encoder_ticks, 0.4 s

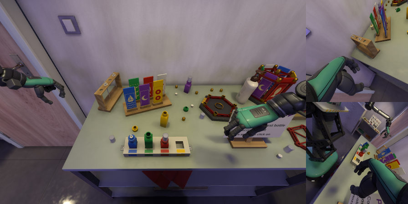R joints 77 90 -85 113 122 -68 -78, 350 -312 957, 0 0 -100, 0 100 0, 39, tips 14 20 124, 24 74 125, 6 73 125, -10 40 66, -21 39 59. L joints 39 62 -21 75 85 -68 -37, 543 459 967, 1 0 -100, -86 50 -1, 38, tips 15 -20 125, 23 -74 125, 6 -73 125, -10 -40 66, -21 -39 60. Torso joints 302. Base. Head 0 40. Camera 114 0 1361, 72 0 -70, 0 -100 0
2925,3076,1079,3331,3438,1280,1158,39,14,20,124,24,74,125,6,73,125,-10,40,66,-21,39,59,2490,2759,1806,2900,3018,1272,1629,38,15,-20,125,23,-74,125,6,-73,125,-10,-40,66,-21,-39,60,302,0,0,2048,2048,2508

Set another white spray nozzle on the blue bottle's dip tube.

2891,3089,1084,3154,3478,1150,921,39,14,20,124,23,74,125,6,73,125,-10,40,65,-21,39,59,2491,2759,1805,2900,3018,1272,1629,38,15,-21,125,23,-74,125,6,-73,126,-10,-40,66,-21,-39,60,302,0,0,2048,2047,2508
